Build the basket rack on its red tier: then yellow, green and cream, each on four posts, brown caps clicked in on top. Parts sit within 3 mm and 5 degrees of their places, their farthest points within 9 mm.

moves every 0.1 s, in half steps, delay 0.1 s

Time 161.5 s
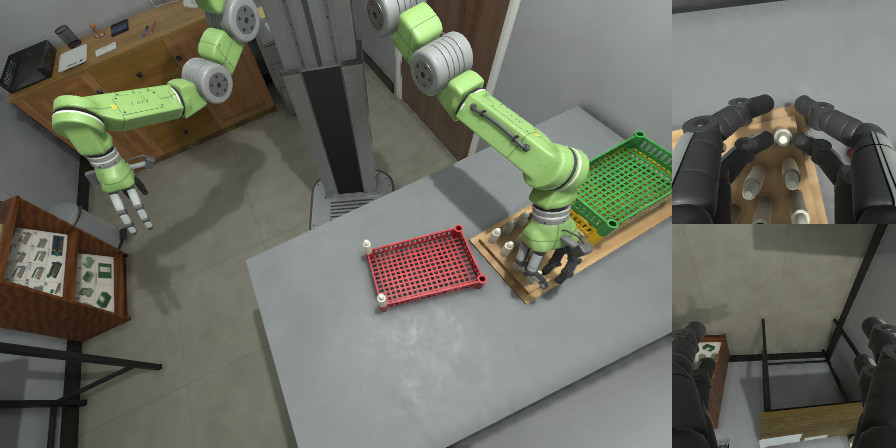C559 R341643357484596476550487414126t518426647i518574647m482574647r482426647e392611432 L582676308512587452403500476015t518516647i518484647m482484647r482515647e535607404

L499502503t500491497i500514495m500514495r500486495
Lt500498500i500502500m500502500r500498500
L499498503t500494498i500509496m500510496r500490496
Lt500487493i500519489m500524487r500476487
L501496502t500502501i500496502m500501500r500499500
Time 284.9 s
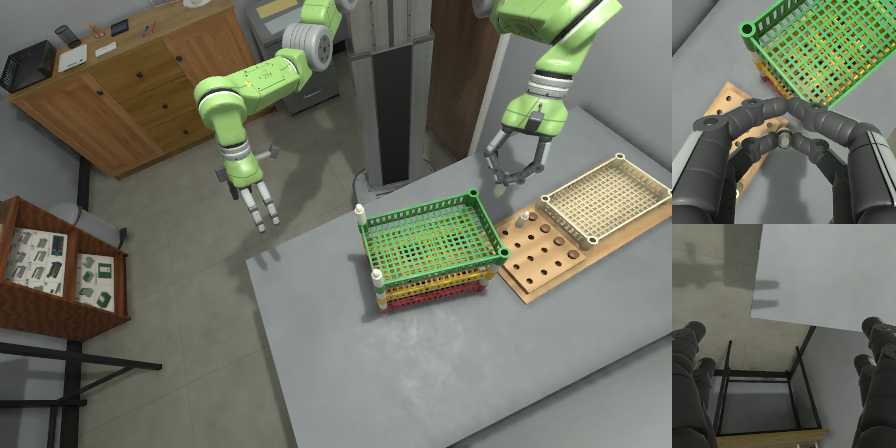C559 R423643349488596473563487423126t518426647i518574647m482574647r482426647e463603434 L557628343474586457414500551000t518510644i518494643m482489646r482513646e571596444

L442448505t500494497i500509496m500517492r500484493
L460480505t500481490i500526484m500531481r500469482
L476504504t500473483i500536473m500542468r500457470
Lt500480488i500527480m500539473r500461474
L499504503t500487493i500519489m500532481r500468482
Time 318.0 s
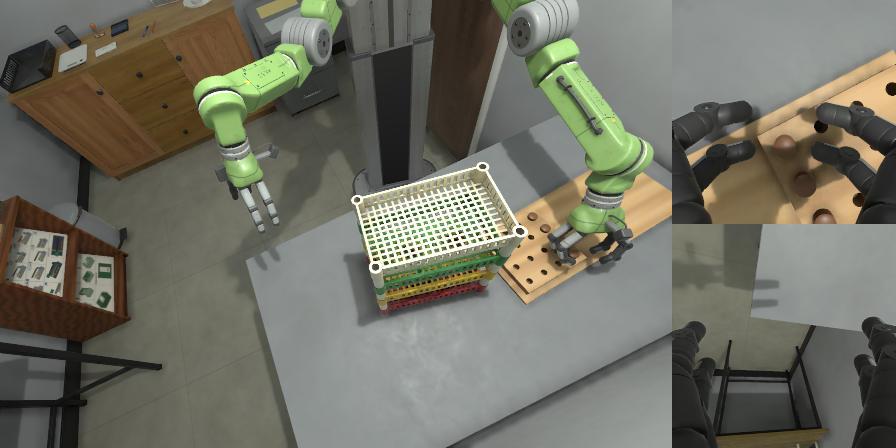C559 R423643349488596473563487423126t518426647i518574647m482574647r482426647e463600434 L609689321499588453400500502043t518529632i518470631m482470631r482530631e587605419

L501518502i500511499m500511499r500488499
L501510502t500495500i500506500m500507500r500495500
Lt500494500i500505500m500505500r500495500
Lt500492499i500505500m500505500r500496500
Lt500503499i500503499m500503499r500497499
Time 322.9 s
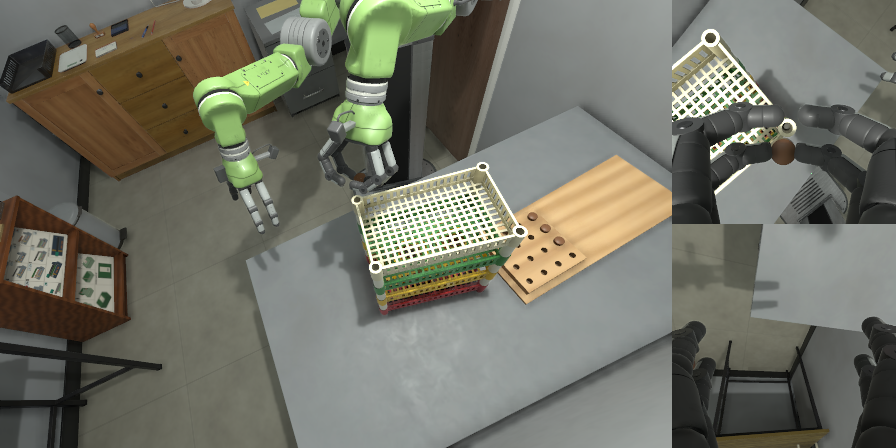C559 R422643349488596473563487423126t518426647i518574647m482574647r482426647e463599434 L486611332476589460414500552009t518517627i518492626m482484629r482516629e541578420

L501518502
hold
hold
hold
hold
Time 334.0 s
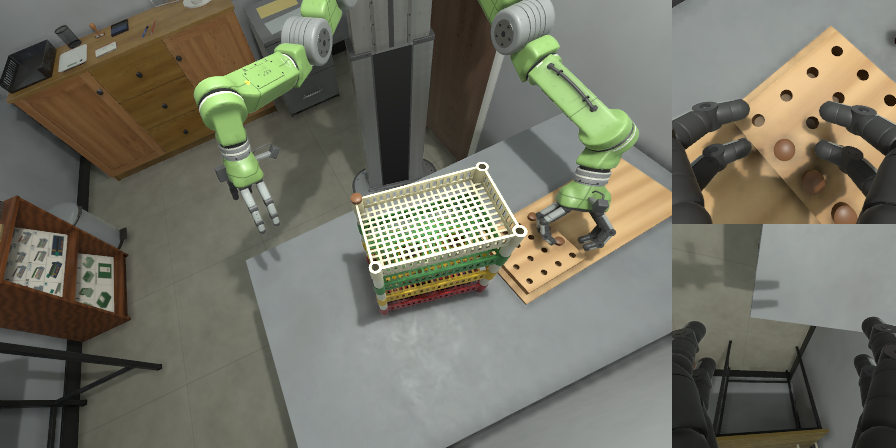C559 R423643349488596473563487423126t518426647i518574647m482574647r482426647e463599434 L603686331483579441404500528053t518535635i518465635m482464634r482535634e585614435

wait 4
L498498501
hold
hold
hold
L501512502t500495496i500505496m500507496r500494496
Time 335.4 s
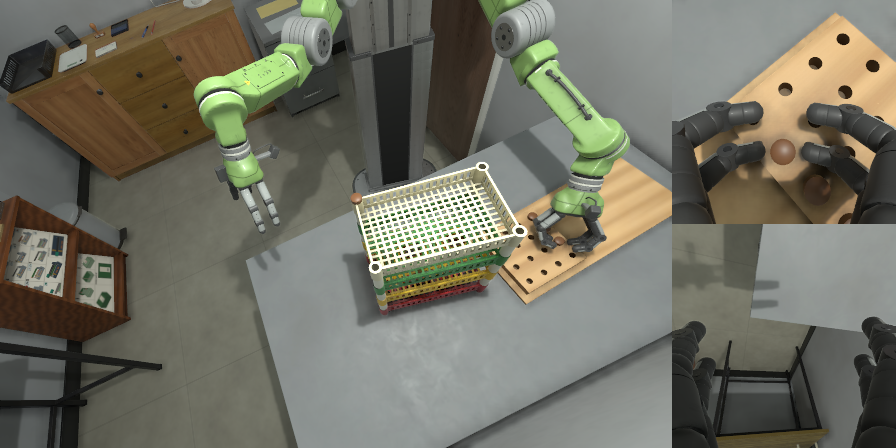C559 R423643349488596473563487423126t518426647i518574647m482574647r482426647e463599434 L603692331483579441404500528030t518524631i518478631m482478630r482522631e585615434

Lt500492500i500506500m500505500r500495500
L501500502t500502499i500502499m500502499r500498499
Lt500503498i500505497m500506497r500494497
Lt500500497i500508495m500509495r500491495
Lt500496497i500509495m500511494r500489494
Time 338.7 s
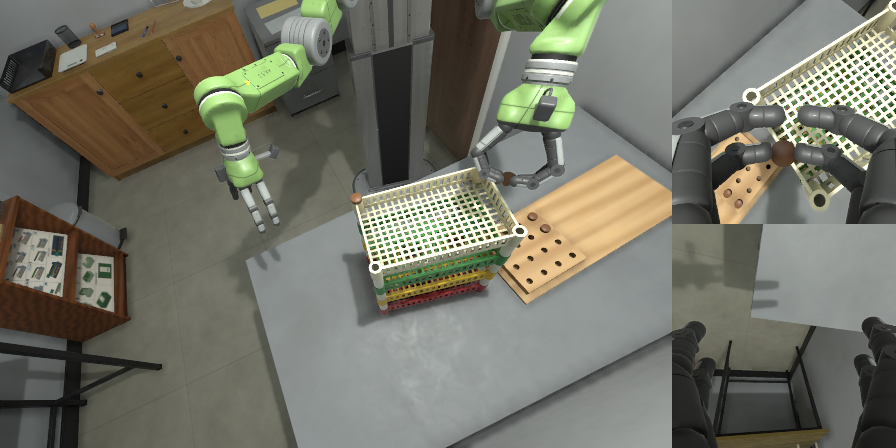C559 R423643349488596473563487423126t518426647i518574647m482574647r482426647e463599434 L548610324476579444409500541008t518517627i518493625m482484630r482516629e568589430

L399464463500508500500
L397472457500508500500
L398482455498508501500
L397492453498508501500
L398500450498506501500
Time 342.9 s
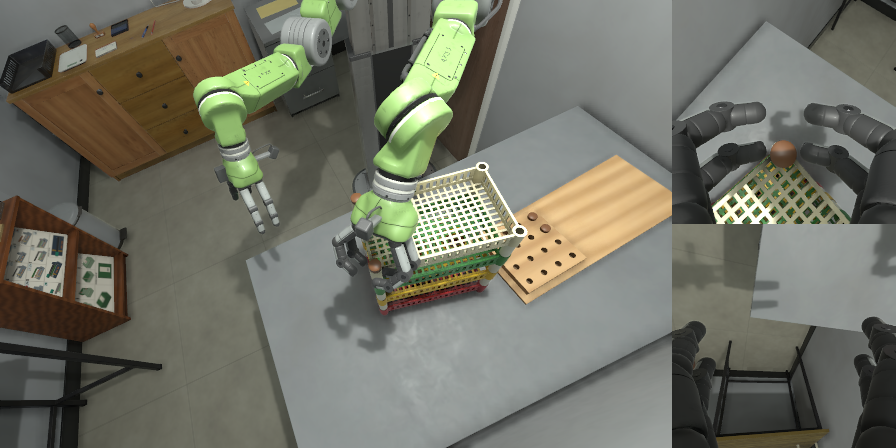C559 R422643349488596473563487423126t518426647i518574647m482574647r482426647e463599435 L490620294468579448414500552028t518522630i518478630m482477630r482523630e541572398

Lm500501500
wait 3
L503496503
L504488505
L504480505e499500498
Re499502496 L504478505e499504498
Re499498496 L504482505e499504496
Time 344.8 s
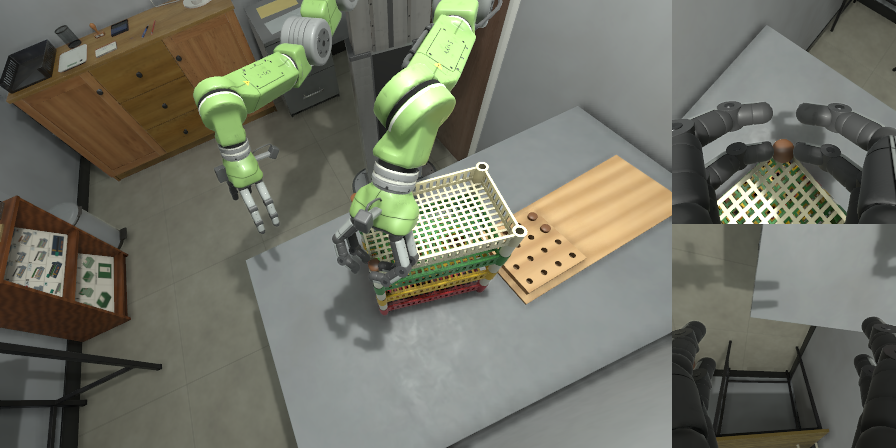C559 R422643349488596473563487423126t518426647i518574647m482574647r482426647e463599435 L491616294468579447414500552016t518516630i518484630m482484630r482516630e541572398

Li500504501m500504501
Lt500495500i500504500m500504500r500496500
Lt500496500i500503500
Lt500500499i500502499m500502499r500498499
Lt500497498i500506497m500507497r500493497
Lt500499500i500501500m500501500r500499500
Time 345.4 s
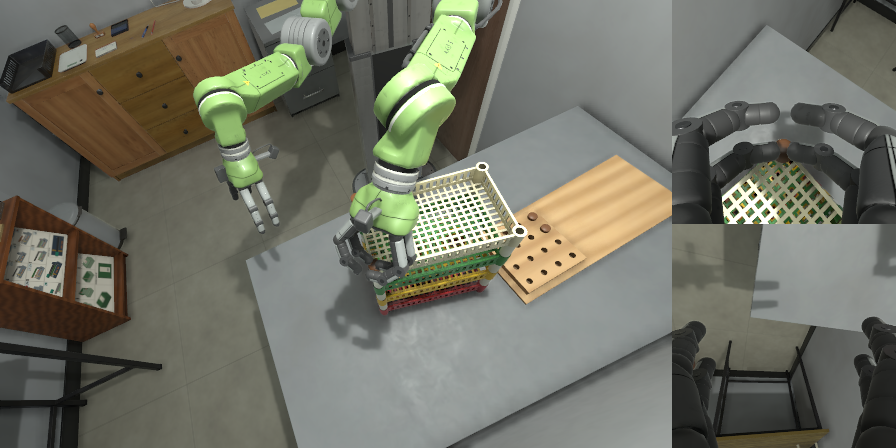C559 R422643349488596473563487423126t518426647i518574647m482574647r482426647e463599435 L491616294468579447414500552007t518512630i518489630m482489630r482511631e541572398

Lt500497499i500504498m500504498r500496498
Lt500499501i500498502m500497501r500503501
Lt500500501m500497501r500503501
hold
L503500503
L503510503
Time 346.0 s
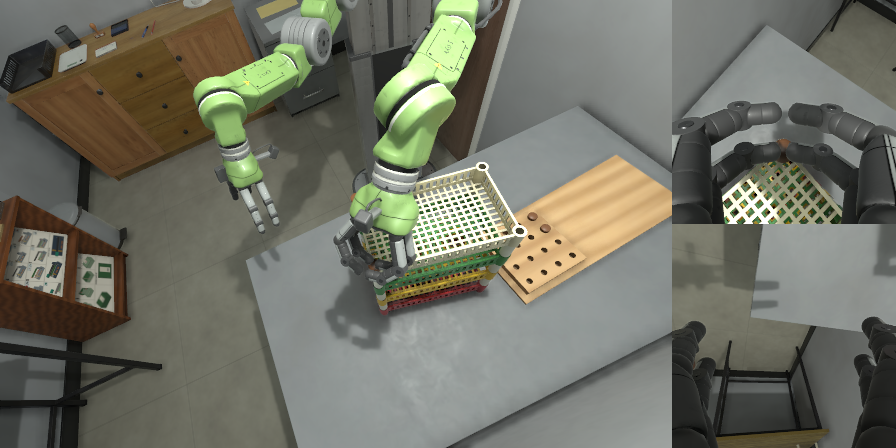C559 R422643349488596473563487423126t518426647i518574647m482574647r482426647e463599435 L491616294468579447414500552004t518510630i518490630m482490630r482510630e541572398

L503522503
L503532503
L504546505m500500501r500500501
L504554505m500500502
L504562507r500500503
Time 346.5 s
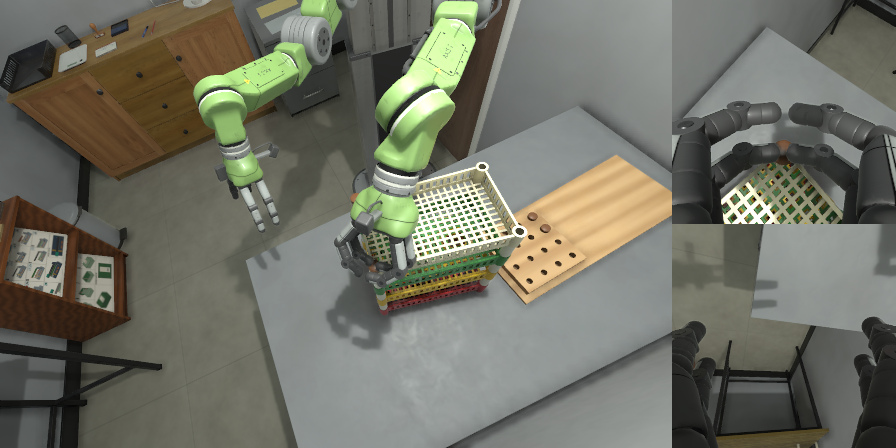C559 R423643350488596473563487423126t518426647i518574647m482574647r482426647e463599434 L490618294467578446414500552004t518511630i518490630m482489629r482510629e541573398

L504564507m500500503
L504560507m500500504r500501504
L504546507m500501505r500501505
L506532506
L504520505m500500505r500502505
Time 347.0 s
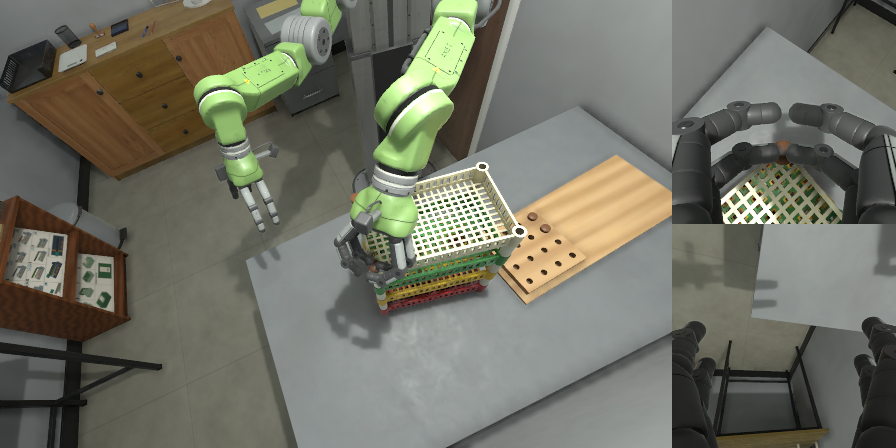C559 R423643350488596473563486423126t518426647i518574647m482574647r482426647e463599434 L490618294468578446414500552005t518511630i518490630m482489628r482510628e541573398

L504514505m500500505r500502505
L504512505
hold
Lm500498502
L501516504r500502502
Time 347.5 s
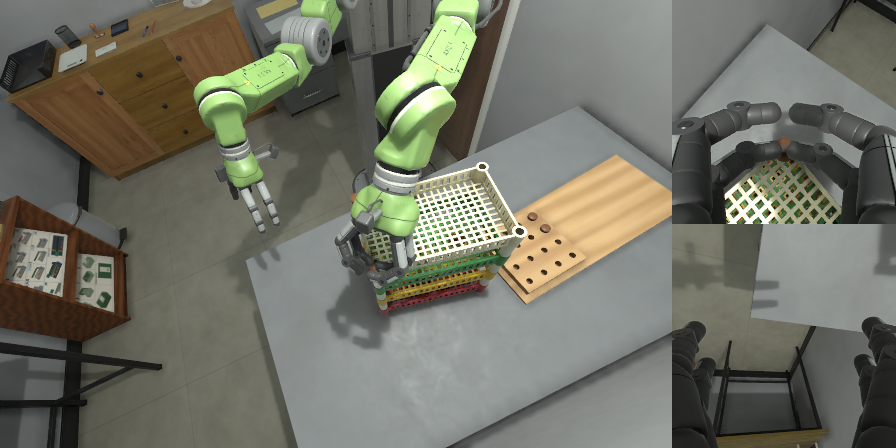C559 R423643350488596473563487423126t518426647i518574647m482574647r482426647e463599434 L491617294468579447414500552005t518511630i518490630m482491632r482510632e541572398

L501514504t500502500i500498500m500495501r500504501
L501508504t500507500i500492500m500489501r500511501
L503496503t500513501i500487500m500481500r500519500
L506478504t500516500i500483500m500473500r500527500
L515462507t500516503i500482504m500476502r500523502
L544460523502498499500t500511504m500489503r500510503
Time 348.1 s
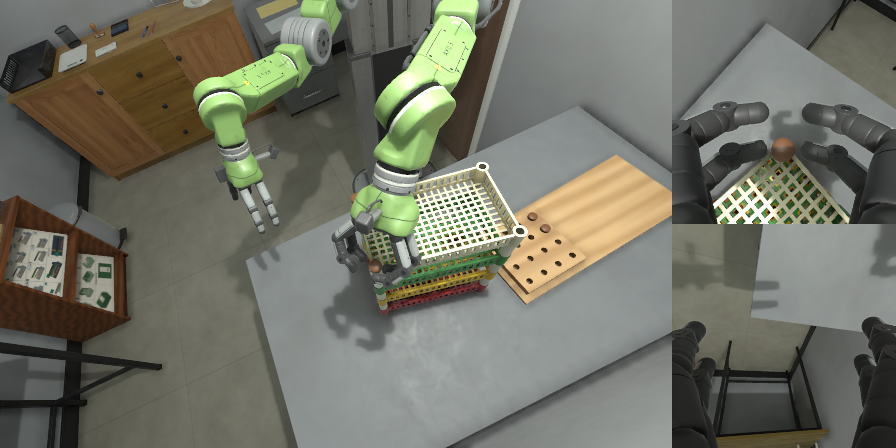C559 R422643349488596473563487423126t518426647i518574647m482574647r482426647e463599434 L491616294468579448414500552029t518523631i518478631m482474632r482526632e541572398

Re499498498 L576474537504494499500t500506503m500498502r500501502e536530526
L598486545504494499500m500503501
L607498546504492499500
L607504546506492498500
L607510546505492496500
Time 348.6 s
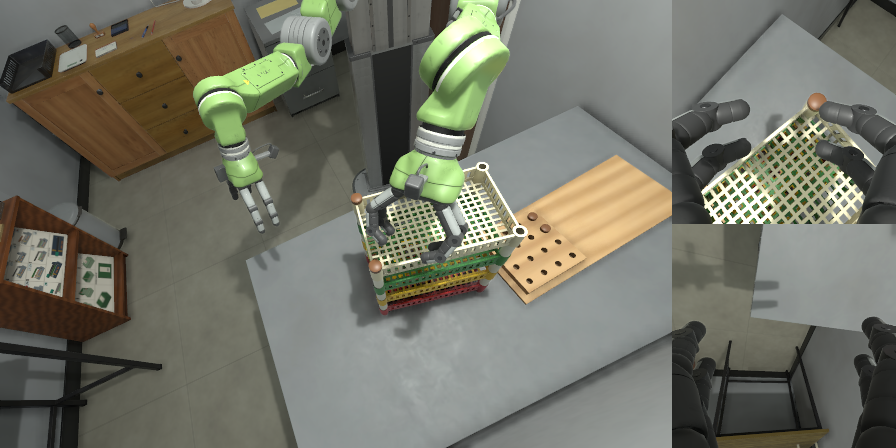C559 R423643349488596473563487423126t518426647i518574647m482574647r482426647e463599435 L509610302471580448412499548053t518534635i518466634m482464634r482536634e550579406

L607510546505494496500
L607510548506494498500
L607508548508492497500
L609508547508492497500
L608508545505492496500
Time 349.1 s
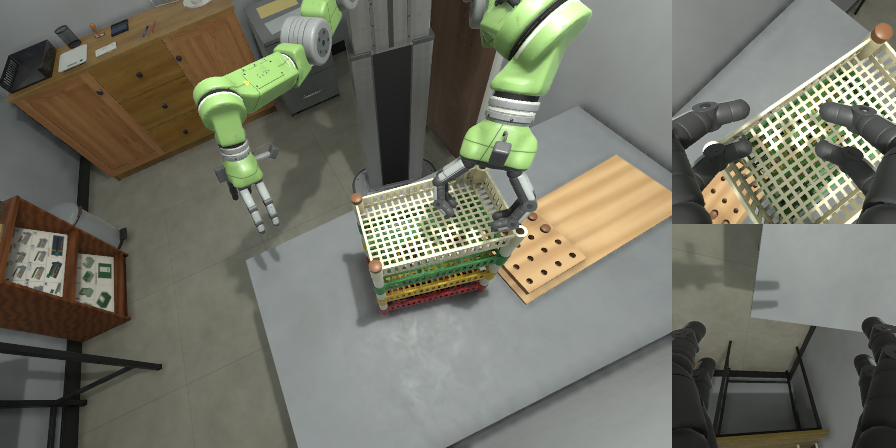C559 R422643349488596473563487423126t518426647i518574647m482574647r482426647e463599434 L536612314476583449409499542053t518535635i518466634m482465634r482535634e563586418

L608510545505492496500
L607510548506492498500
L607508548506492498500
L607508546506494498500
L607512546506494498500
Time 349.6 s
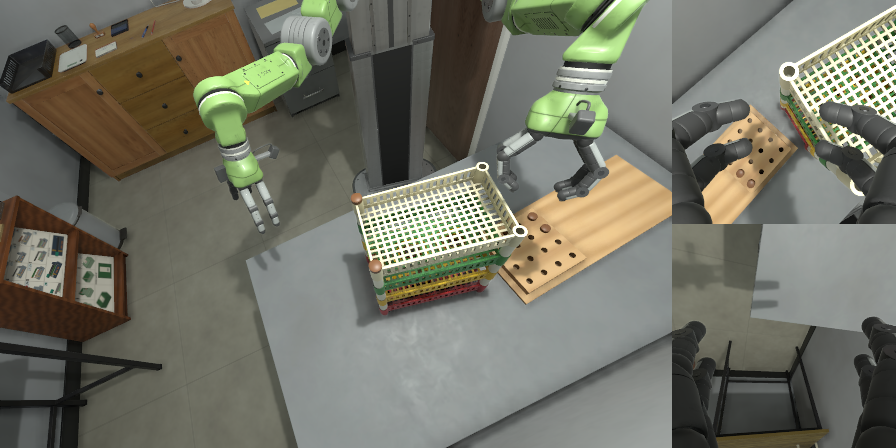C559 R423643349488596473563487423126t518426647i518574647m482574647r482426647e463599434 L563615325481585451407499536053t518535635i518466634m482465634r482535634e572590428

L604524545506492498500
L595542542505492496500
L577566535505494496500
L562586527
L545600521502496499500
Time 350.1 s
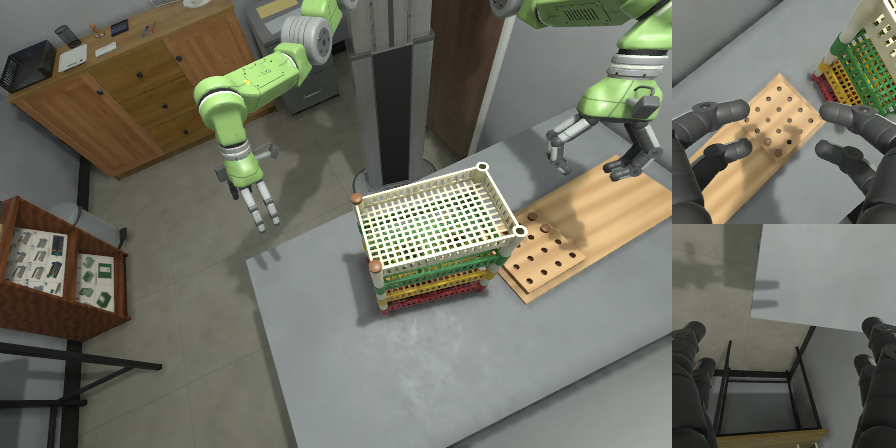C559 R423643349488596473563487423126t518426647i518574647m482574647r482426647e463599434 L586621335484587453405500531053t518535635i518466634m482465634r482535634e579593436

L533606516502496499500
L526610514
L520612510
L514614510
L511612507499498498500
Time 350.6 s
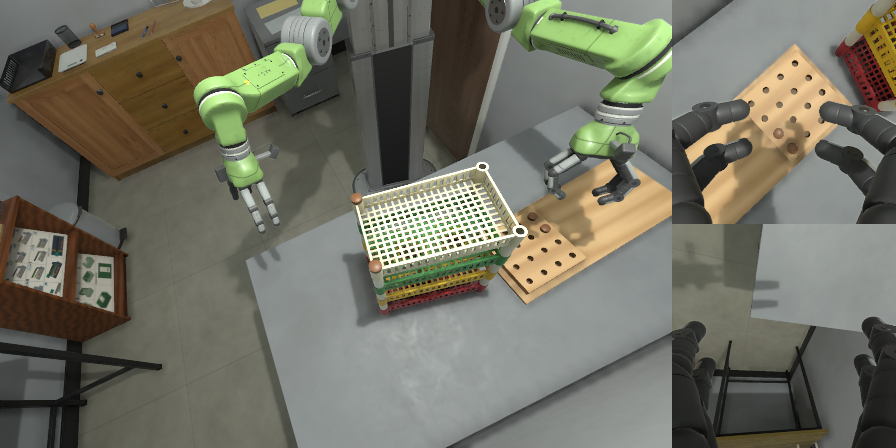C559 R423643349488596473563487423126t518426647i518574647m482574647r482426647e463599434 L596651339486588455404499529053t518535635i518466634m482465634r482535634e580604440

L508610506
L506606504
L503594503
L501578504
L501556502
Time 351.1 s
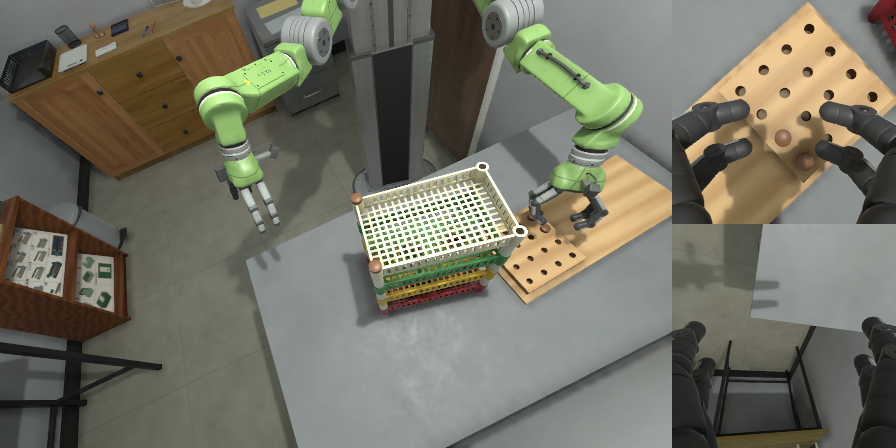C559 R423643349488596473563487423126t518426647i518574647m482574647r482426647e463599434 L598679340486588455404500528053t518535635i518466634m482465634r482535634e581613440

L499536503
L501516502
hold
hold
hold
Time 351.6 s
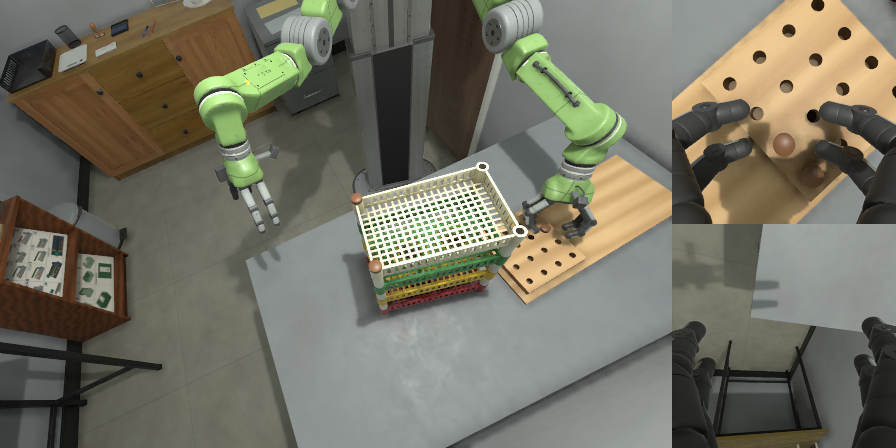C559 R423643349488596473563487423126t518426647i518574647m482574647r482426647e463599434 L598687340487588455404500528053t518535635i518466634m482465634r482535634e581615440

hold
hold
L498500501
hold
L498498501
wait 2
Re500488500 L501512502t500498497i500502496m500503496r500496496e503488490
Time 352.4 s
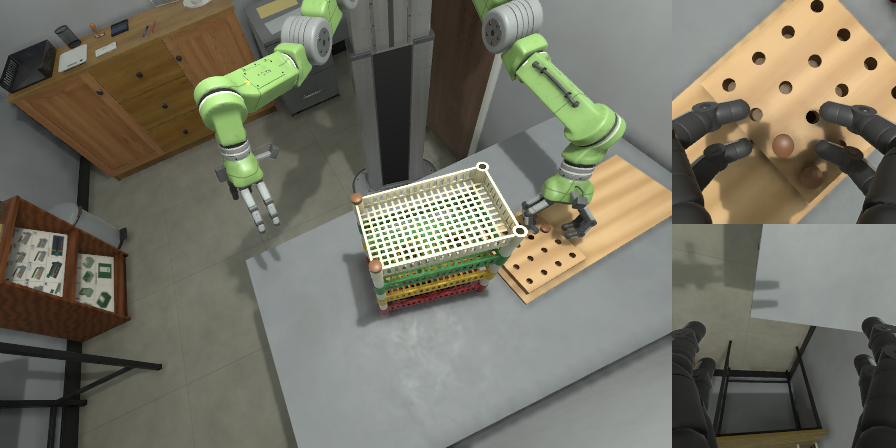C559 R423643349488596473563487423126t518426647i518574647m482574647r482426647e463599434 L598687340487588455404500528053t518535635i518466634m482465634r482535634e581615440

L501524502t500491496i500508496m500509496r500491496e504490488
L501526502t500488497i500512497m500512497r500488497e503500490
L499522503i500511499m500511499r500489499
L500508500500500500500i500512500m500512500r500488500
L499502503t500494500i500507500m500507500r500490500
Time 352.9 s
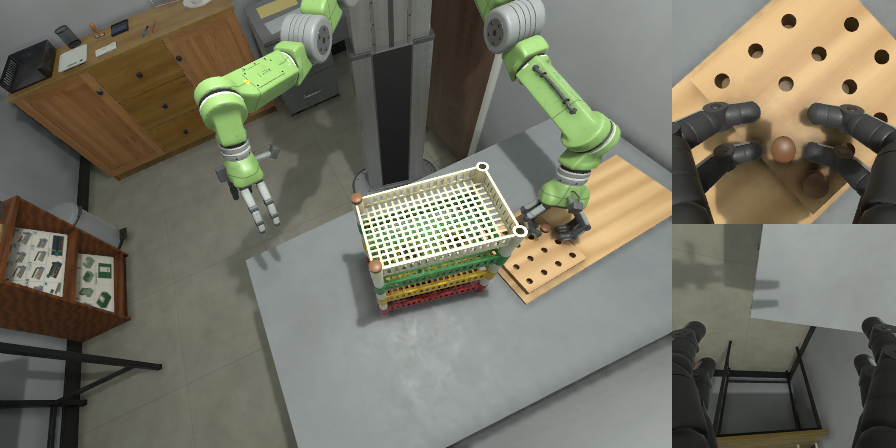C559 R423643349488596473563487423126t518426647i518574647m482574647r482426647e463598435 L598692340487588455404500528031t518523631i518476631m482476631r482524630e581614438

Lt500493500i500505500m500505500r500495500
Lt500503499i500501499m500501499r500499499
Lt500503499i500504498m500505498r500497498
L501500502t500501498i500507496m500509496r500492496
Lt500495497i500510495m500511494r500489494
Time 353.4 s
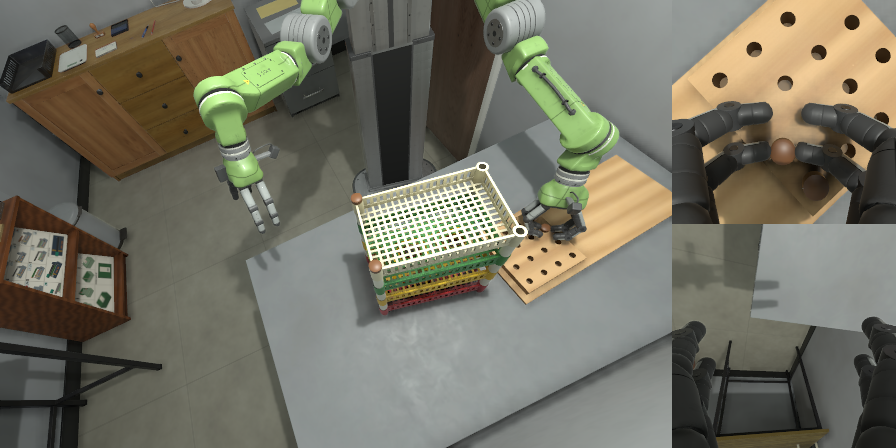C559 R423643349488596473563487423126t518426647i518574647m482574647r482426647e463598435 L598693340487588455404500528021t518520630i518483630m482482631r482517631e581614438

hold
Lt500498499i500503499m500510495r500490495
hold
hold
hold
hold
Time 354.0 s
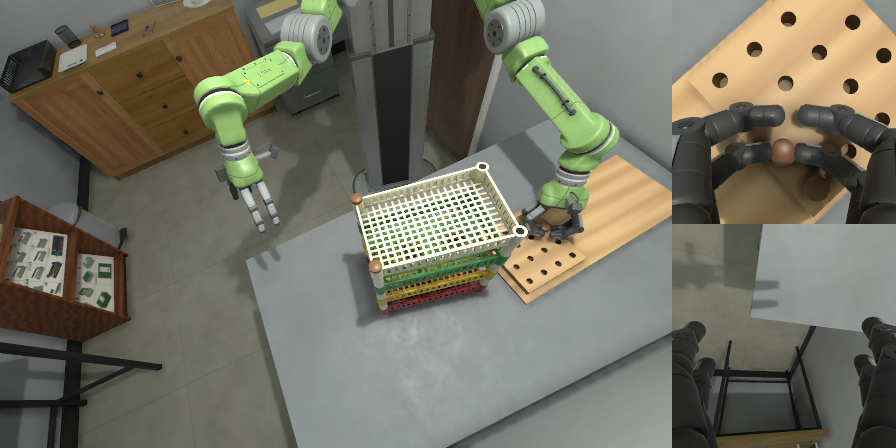C559 R423643349488596473563487423126t518426647i518574647m482574647r482426647e463598435 L598693340487588455404500528008t518517628i518493626m482484630r482516630e581615438

L501496502
L501480502
L499460503
L491438503
L480422503500502500500
L469408502500506500500
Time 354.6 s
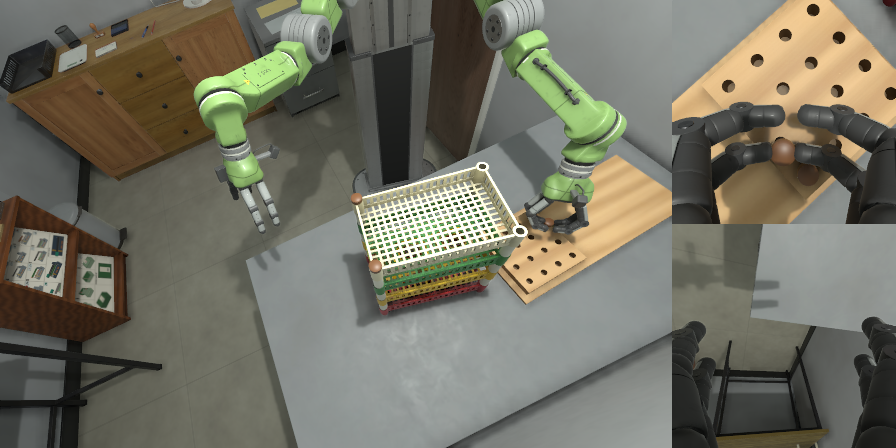C559 R423643349488596473563487423126t518426647i518574647m482574647r482426647e463598435 L597684340487588455404500528008t518517628i518493626m482484630r482516630e581613440

L461400503500506500500
L457398504500506500500
L453400505501508502500
L453400503501508502500
L451400504501508502500
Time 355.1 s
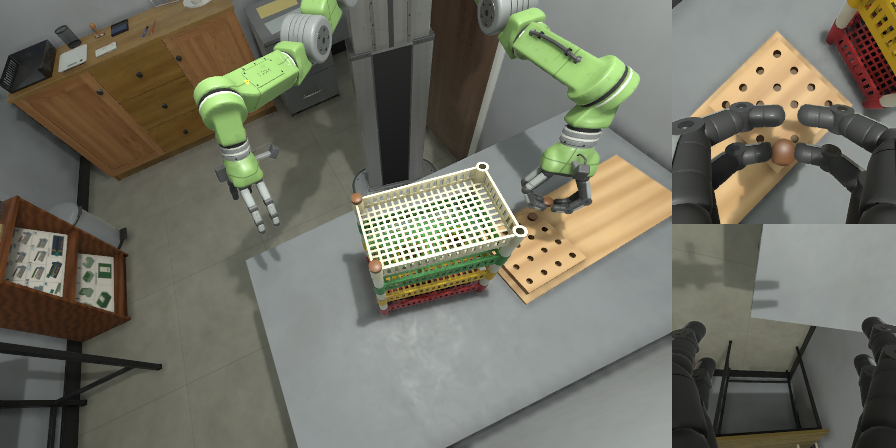C559 R423643349488596473563487423126t518426647i518574647m482574647r482426647e463598435 L586659341484588455406500533008t518517628i518493626m482484630r482516630e577606444

L449402505502508499500
L447404505502508499500
L442404505501508502500
L439406506501510502500
L434410506501510502500
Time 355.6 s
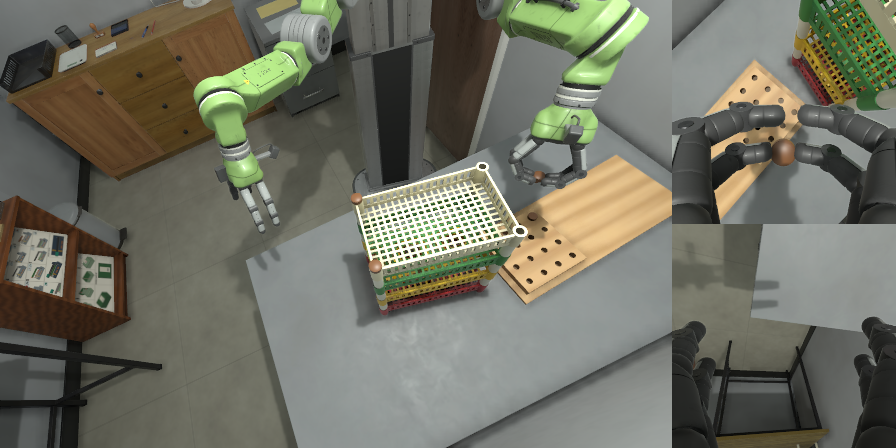C559 R423643349488596473563487423126t518426647i518574647m482574647r482426647e463598435 L574637342482588457408501539008t518517628i518493626m482484630r482516630e574597444

L430416507500510500500
L426424506500512500500
L422434507501512502500
L426452506501512502500
L437470507500510500500
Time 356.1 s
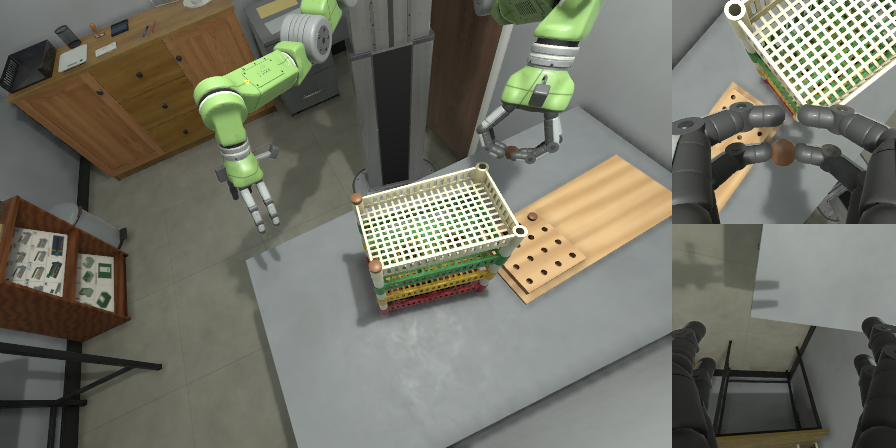C559 R423643349488596473563487423126t518426647i518574647m482574647r482426647e463598435 L555616343478588458412500547008t518517628i518493626m482484630r482516630e570593439

L458492506
L476508504501504502500
L491510503
hold
hold
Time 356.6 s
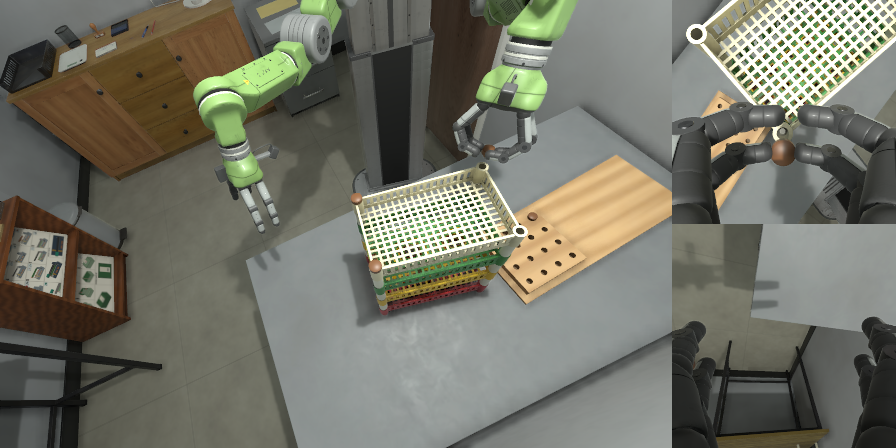C559 R423643349488596473563487423126t518426647i518574647m482574647r482426647e463598435 L545614343476588460414500552008t518517628i518493626m482484630r482516630e567592438

hold
hold
Re499498498 L496508495e498510488
Re499496498 L494516487e495520480
Re499496498 L494522487e496524482
Re499496498 L496522493e497520491
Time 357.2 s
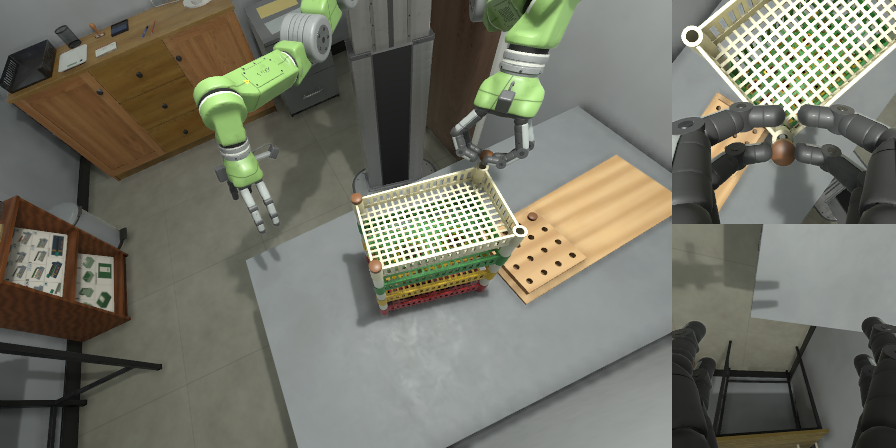C559 R423643349488596473563487423126t518426647i518574647m482574647r482426647e463598435 L544617341475588460414500552008t518517628i518493626m482484630r482516630e567594436

Re500496500 L497522499e499518496
L501516502e499516498
L501510504e500508500
Le500504500
hold
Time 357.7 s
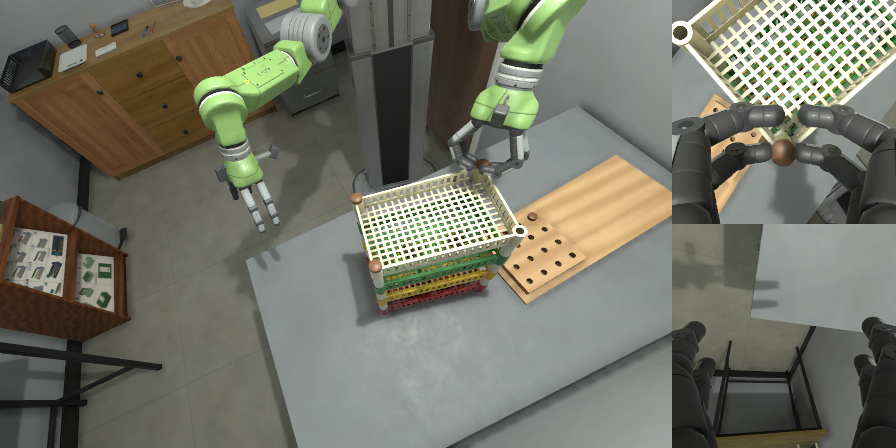C559 R423643349488596473563487423126t518426647i518574647m482574647r482426647e463597435 L543621341475588460414500552008t518517628i518493626m482484629r482516629e567598435

L503502501
hold
Lt500501500i500496501m500506497r500494497
Lt500504502i500490504m500499500r500501500
Lt500505502i500486504m500495501r500506501
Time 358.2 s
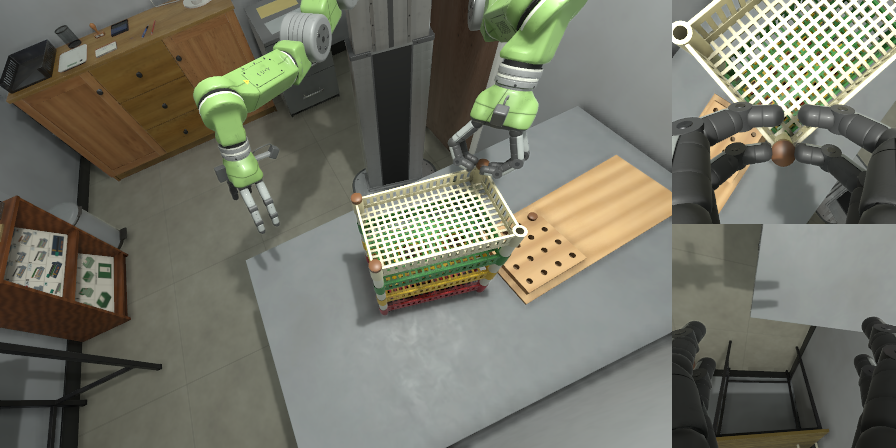C559 R423643349488596473563487423126t518426647i518574647m482574647r482426647e463597435 L543621341475588460414500552009t518517628i518492626m482484629r482516629e567598435

Lt500504502m500494501r500506501
Lm500494501r500506501
Lt500501501i500497501m500497501r500502501
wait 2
Lm500501500
hold
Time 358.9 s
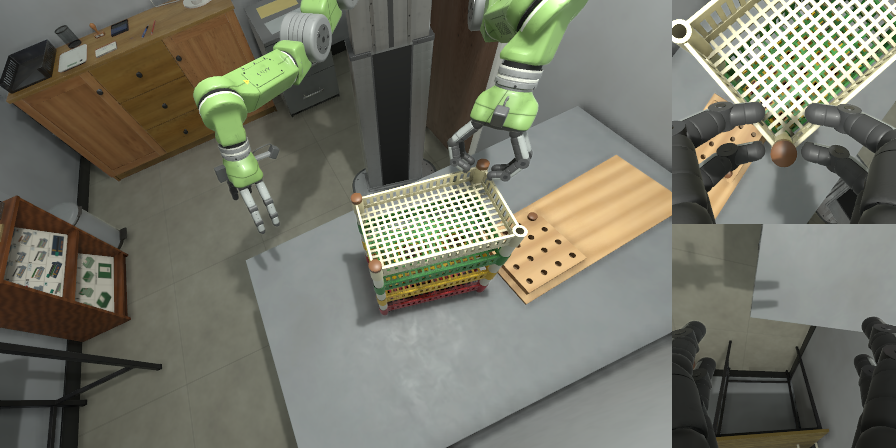C559 R423643349488596473563487423126t518426647i518574647m482574647r482426647e463597435 L543621341475588460414500552029t518523631i518478631m482477631r482523631e567598435

hold
L501496502
L501488504
L501480504
L503478503
L503482503
L501488504
